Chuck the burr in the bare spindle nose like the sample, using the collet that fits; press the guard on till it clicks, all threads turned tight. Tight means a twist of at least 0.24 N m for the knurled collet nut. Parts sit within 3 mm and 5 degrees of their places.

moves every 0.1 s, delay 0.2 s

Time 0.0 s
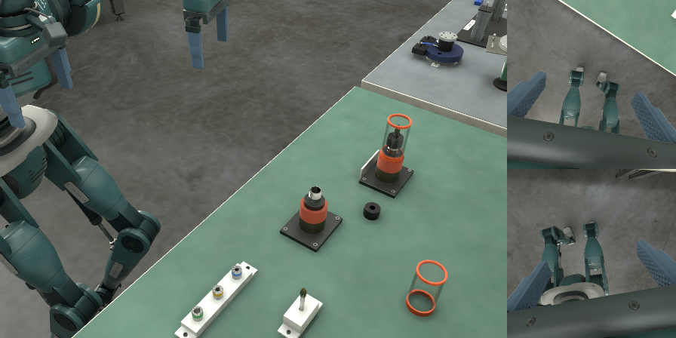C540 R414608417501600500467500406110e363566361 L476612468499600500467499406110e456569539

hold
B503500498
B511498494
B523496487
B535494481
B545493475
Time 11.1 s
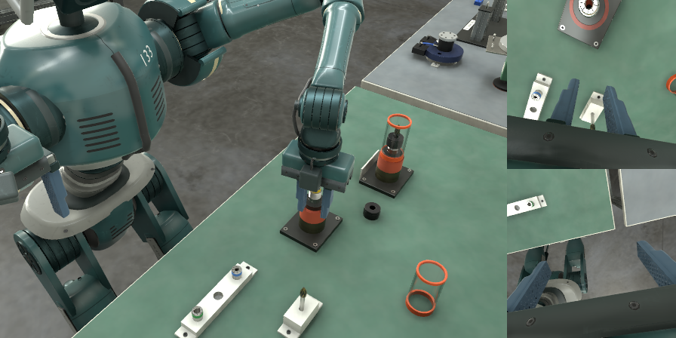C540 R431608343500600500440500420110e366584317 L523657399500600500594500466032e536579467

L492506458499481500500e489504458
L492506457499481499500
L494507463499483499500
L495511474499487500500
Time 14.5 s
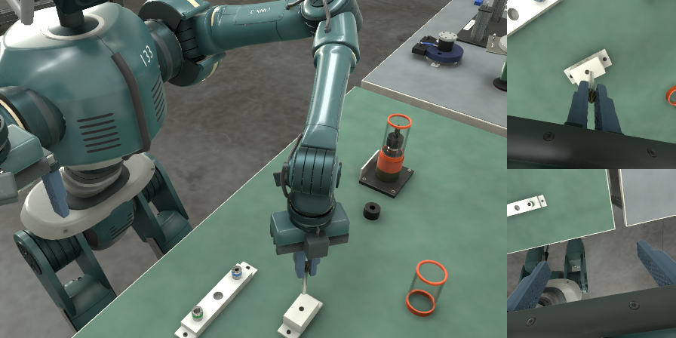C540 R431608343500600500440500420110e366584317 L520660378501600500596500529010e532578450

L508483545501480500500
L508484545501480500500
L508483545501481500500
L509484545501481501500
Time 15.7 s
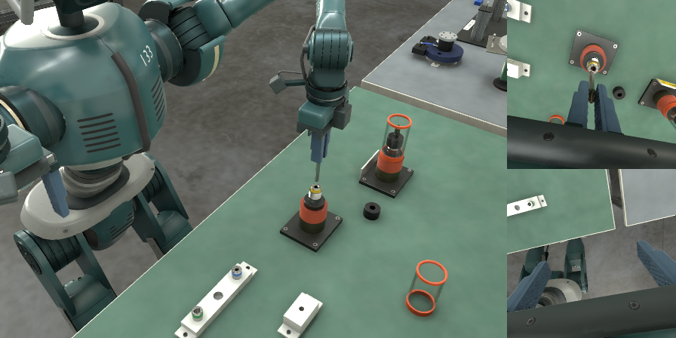C540 R431608343500600500440500420110e366584317 L528644426500600500550500586010e531575500

hold
L500502500
L500506500
L500510500
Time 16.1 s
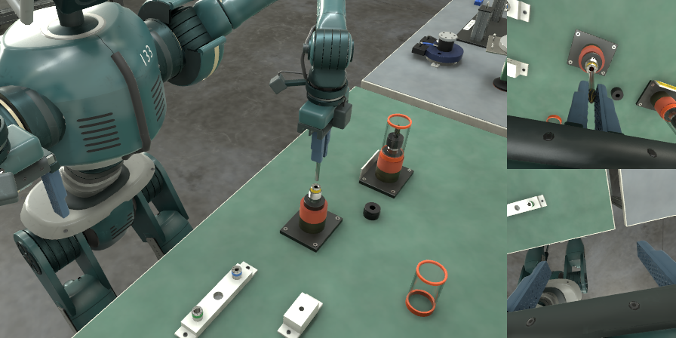C540 R431608343500600500440500420110e366584317 L528644426500600500550500586010e531575500

L500510500500500501500
L500511500
L501512500
L500515500e505512498
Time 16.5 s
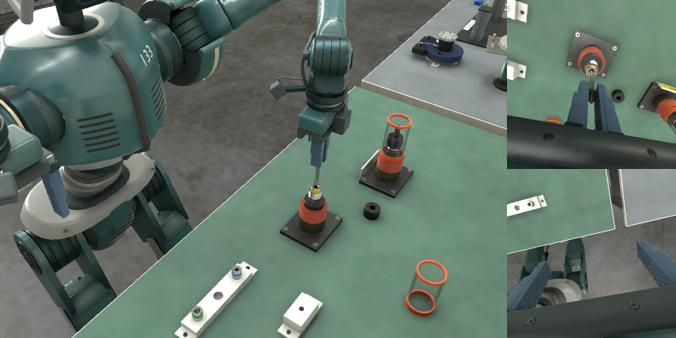C540 R431608343500600500440500420110e366584317 L528647426499600500550501586010e532576500

L500517500e506515498
L500518500e505512497
L500516500
L500514500
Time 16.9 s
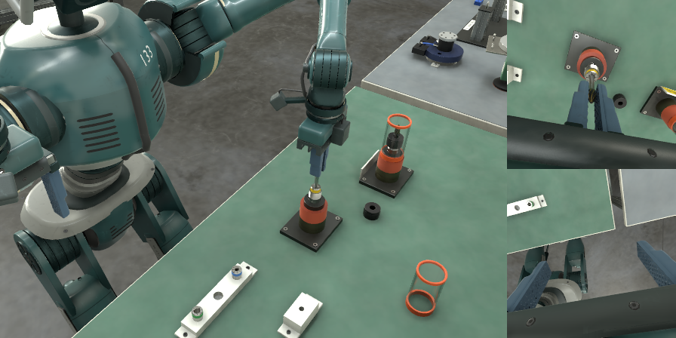C540 R431608343500600500440500420110e366584317 L528654426499600500550500586010e534581499

L500511500
L500507500
L500503500
hold
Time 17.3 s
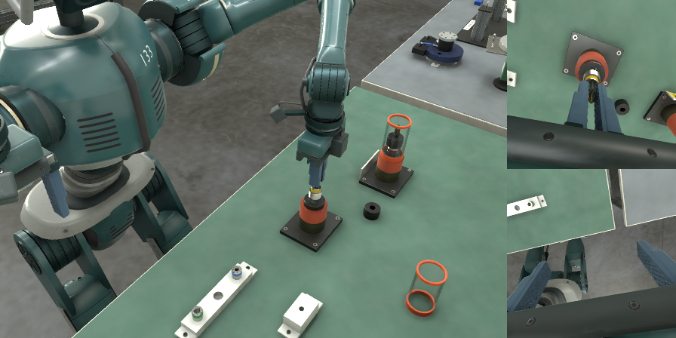C540 R431608343500600500440500420110e366584317 L528660426499600500550501586010e535583498

hold
L500502500501500500540
L500502500501500500540
L500502500500500500540
L500500500499500500536
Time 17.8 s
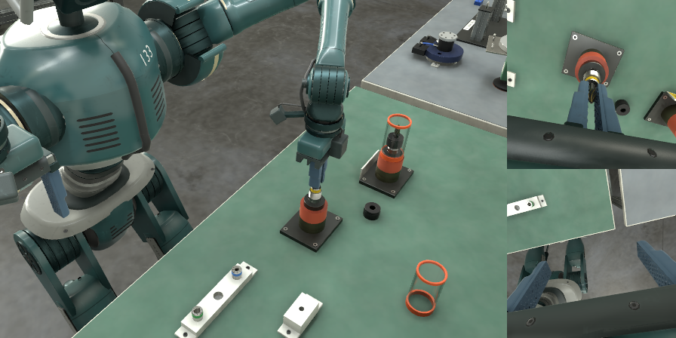C540 R431608343500600500440500420110e366584317 L528660426499600501550500586016e536583497

hold
hold
hold
hold
